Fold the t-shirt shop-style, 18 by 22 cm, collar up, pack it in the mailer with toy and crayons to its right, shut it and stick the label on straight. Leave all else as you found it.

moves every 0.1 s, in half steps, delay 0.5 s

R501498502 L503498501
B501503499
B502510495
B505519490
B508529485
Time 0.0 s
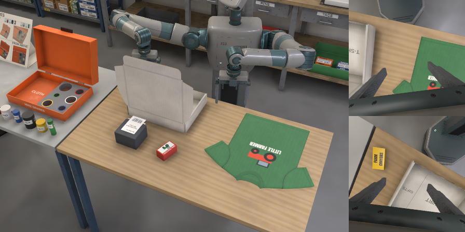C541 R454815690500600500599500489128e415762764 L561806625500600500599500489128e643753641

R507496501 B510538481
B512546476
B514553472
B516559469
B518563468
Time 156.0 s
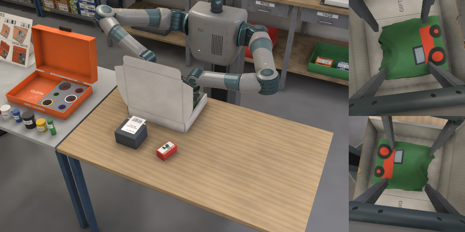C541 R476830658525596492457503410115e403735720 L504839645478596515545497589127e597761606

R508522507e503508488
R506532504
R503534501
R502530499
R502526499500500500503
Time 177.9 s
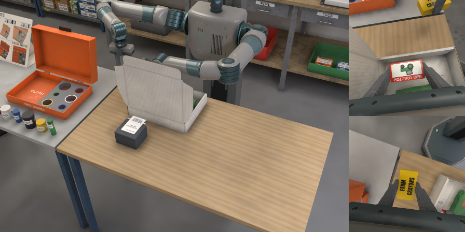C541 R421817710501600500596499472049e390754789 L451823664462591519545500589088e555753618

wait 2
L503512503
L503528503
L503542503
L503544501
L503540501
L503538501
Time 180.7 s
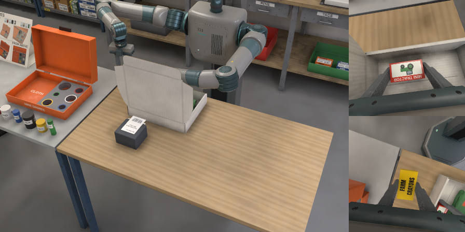C541 R421817710501600500596499472049e390754790 L451840664463591519545500589095e553764617

L503492501
L504482500
L506466499
L508450498
L513438499
L516430497e513450499
L520428495499500498488e514452498
L526430495498500496500e513448500
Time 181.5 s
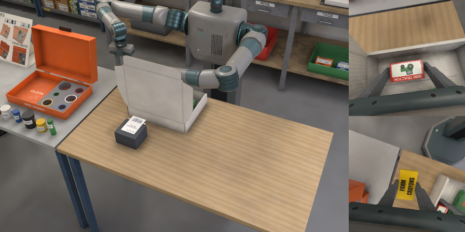C541 R421817710501600500596499472049e390754789 L451839664463591519545499589104e554763617

L533434496497500493485e515454500
L544436495496500491500e520450500
L552436494496500491488
L560436492496500491500
L554446493496500491500
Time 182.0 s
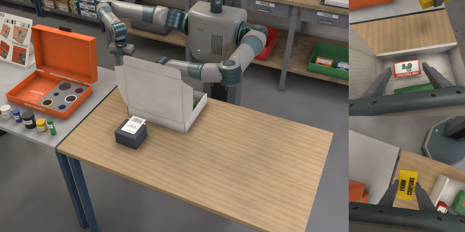C541 R421817710501600500596499472049e390754790 L454826663463591519545500589092e556755617

L538464496498500495500
hold
hold
hold
hold
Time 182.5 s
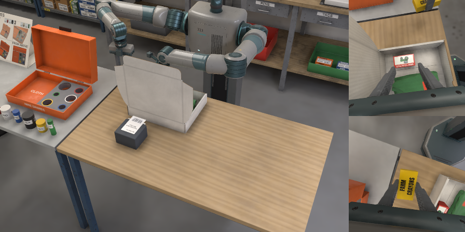C541 R421817710501600500596499472049e390754790 L463814662468593516545500589070e561745616

hold
R503488501e501486497 L503490501e496492502
R503474501e501470497 L503476501e496478502
R503456501e501456497 L503456501e496462502
R503438501e501448497 L503440501e496450502
R503438501e498446496 L503438501e496448502
R503438501e498444496 L503438501e496446502
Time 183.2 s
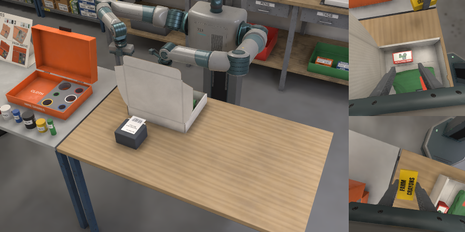C541 R421817710501600500596499472049e390754790 L466811661470594516545500589070e564741616

R503440501e498442496 L503440501e496446500
R503438501e499440498 L503438501e496444502
R503440501e499442498 L503440501e496446502
R503444501e499444498 L503444501e496450500
R503448501e498446496 L503450501e496452500
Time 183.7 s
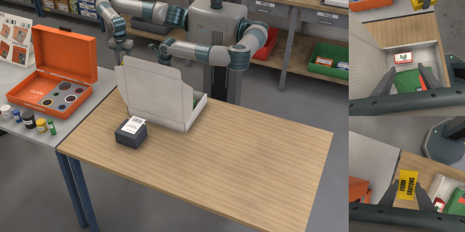C541 R421809710501600500596499472049e391746790 L466802661470594516545500589070e564733616

R503458501e498450496 L503460501e495458498
R503472501 L503474501
hold
hold
R503496501
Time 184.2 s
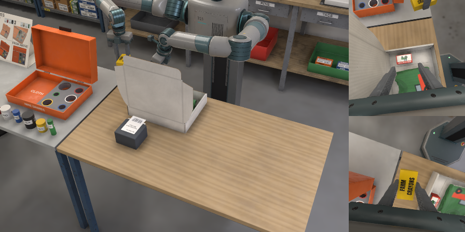C541 R421798710501600500596499472049e391734790 L466792661470594516545500589070e564722616

hold
hold
B499500501
B491496500
B478489499
B467483499
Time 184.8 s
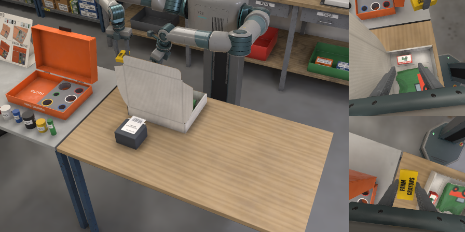C541 R421792710501600500596499472049e390728790 L466786661470594516545499589070e564716616

B464481499
B471485499
B485492499
hold
hold
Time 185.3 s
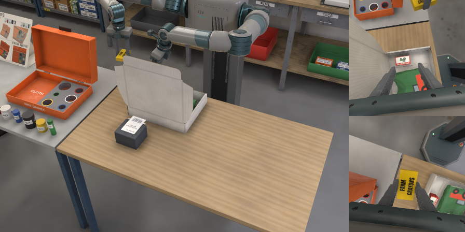C541 R421793713500600501596500472049e391728794 L466786664470594516545499589070e564716620

hold
hold
hold
hold
hold
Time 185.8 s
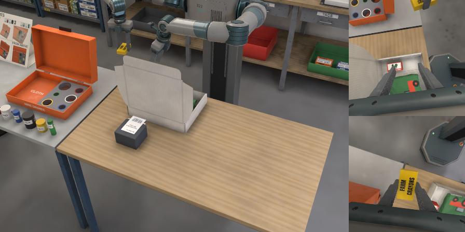C541 R421792728501600500596499472049e390728807 L465786679470594516545500589070e563716633

hold
hold
L503498503
hold
hold
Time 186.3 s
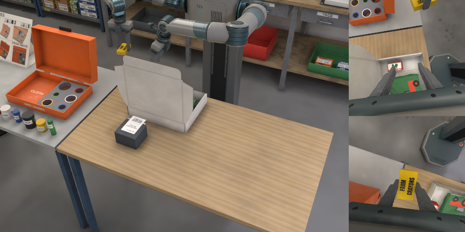C541 R421792729501600499596499472049e390728808 L465785679470594515545500589070e563716633

hold
R527506477500502500500 L530492480499500498497
R550512455500504500500 L556484459498500495495
R568518438500506500500 L576478441497500493500
R575520433500506500500 L583474436496500491497
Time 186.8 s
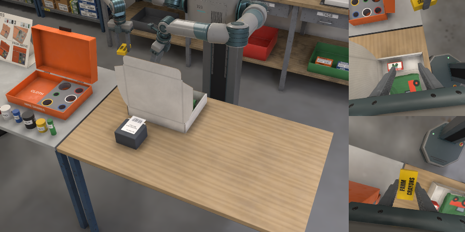C541 R421792728501600500596499472049e390728808 L465786679470594516545500589070e563716633

R571522435500506500500e498462391 L582474438495500489500
R568524438498506501500e503464391 L579474442495500489497
R566526441498506501500e506470394 L575472444493500490500
R565526444497506499500e509478399 L574472444493500490497
R561526446499506498500 L572472445495500489500
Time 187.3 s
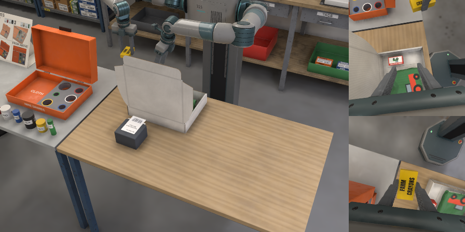C541 R428794721500600500595500469049e389724799 L473784672472595514545500589061e569715631

R557526447500506500500 L568472447496500491497
R554528454500506500500 L564470449496500491500
R551528457498506501500 L562468452495500489500
R546528461498506501500 L556468455495500489500e535478504
R543528465497506499500 L553468458493498490500
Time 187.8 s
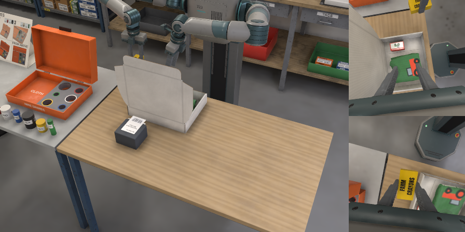C541 R441800709500600500594500465049e390717777 L488778660478597511545500589056e583712629

R539530469 L552468459494498492500
R537530470500504500500e517510437 L550468460496500491497
R536532473500504500500e517506442 L545466460496500491500
R534532473 L544464462496500491500
R530534475 L542464463497500493500
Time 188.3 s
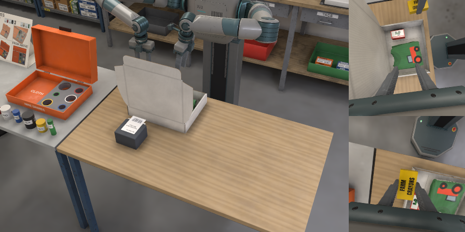C541 R451806699499600500592501461049e393716759 L500773650485599508545500589053e593708628

R529534478500504500500 L541464466497500493500
R528536479 L538462467497500493500
R527538481 L536462468494500492500
R523538483500502500500 L532462470494500492500
R520538486498504501500 L531460471496500491500
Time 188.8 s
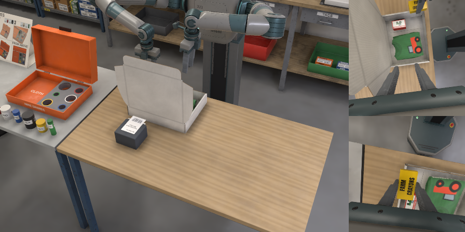C541 R458813693500600500591500459049e396718746 L509766641491599505544500590050e600704629

R517538488 L528460474497500493500
R514538492 L525462478497500493500
R511528495499502498500 L519472485
hold
hold
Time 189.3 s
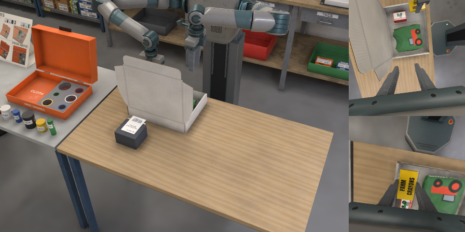C541 R462821689500600501590501457049e399722737 L516759634496600502545500590050e604701631

hold
hold
hold
hold
R499498503
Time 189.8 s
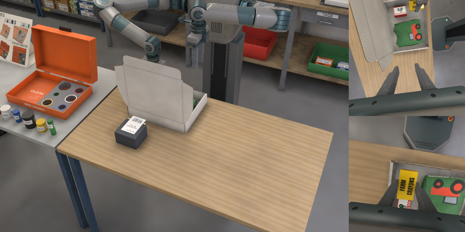C541 R465827687500600500590500456049e401727732 L520753630500600500545500590050e605698632

L499500503
R500498504
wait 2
R501498502
hold
R501502502
R500516500
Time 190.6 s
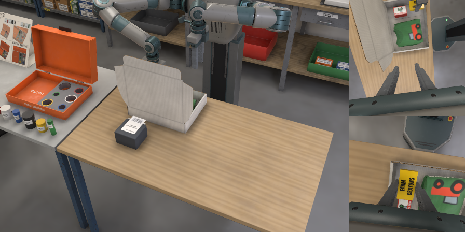C541 R464827687500600500589500455049e400727733 L520753630500600500545500590050e604698632

R502534499e505518487
R502546499
R502548499
R502542499
R502536499
R503528501
R501522502
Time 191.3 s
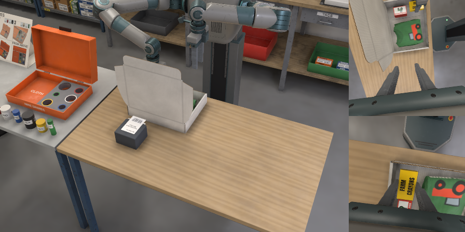C541 R464830687500600500589500455049e400729732 L520753630500600500545500590050e604698632

R501516502
R501514502
R500510500
hold
R501502502
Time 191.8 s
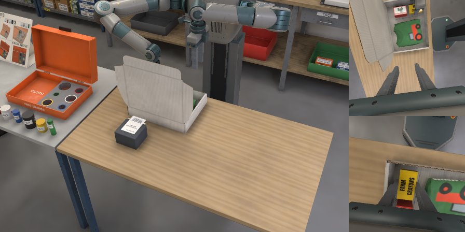C541 R464839687500600500589500455049e401734730 L520753630500600500545500590050e604698632

hold
hold
hold
R503500501500500500510
hold
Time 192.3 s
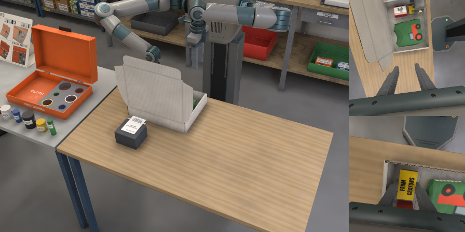C541 R464841687500600500589500455049e401736730 L520753630500600500545500590050e604698632

R503498501500500500513
R501498502
hold
hold
R501496502
R501486502
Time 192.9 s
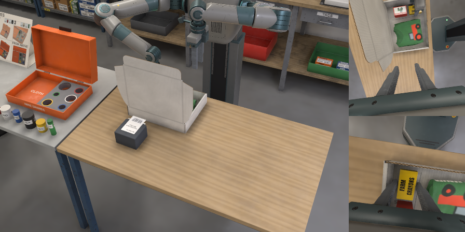C541 R464841687500600500589500455062e401736730 L520753630500600500545500590050e604698632

R501470502
R500446500
R499428498e502450508
R499414498 Le496496502
R497410499501502502497
R495410498500514500500
R492412497500528500500
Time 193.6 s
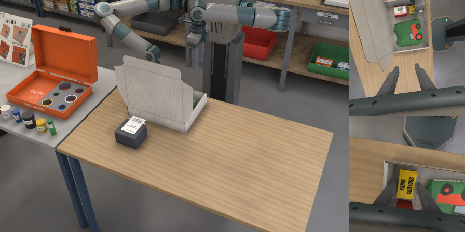C541 R464839687500600500589500455062e401735730 L520753630500600500545500590050e604698632

R484414494500540500500
R478414495500544500497
R472414491500546500500e497452532
R467414491500546500500e496452535
R462412489500546500500e500452533
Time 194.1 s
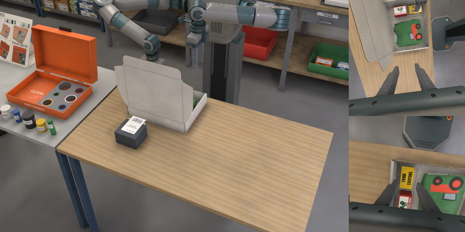C541 R463822686500600500588500452059e401724733 L520753630500600500545500590050e604697632

R462412489500546500496
R459414488500548500500
R461416487500546500500
R461418487501546502500
R465422485501546502500
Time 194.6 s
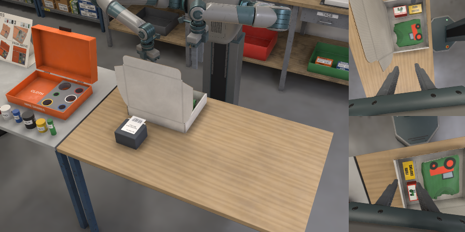C541 R458805684500600500569500428056e399715740 L520753630500600500545500590050e604697632

R469424485500546500500e510464513
R471428485500546500497e511464510
R474428486500546500500e512466508
R475430485500546500500e513466505
R475432485500546500500
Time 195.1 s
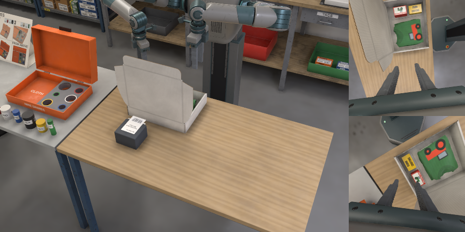C541 R450788682500600500542500409052e399707748 L520753630500600500545500590050e604697632

R475434483500546500500
R475436483501546502500
R476436482501546502500
R478438481501546502500
R478440481500546500500
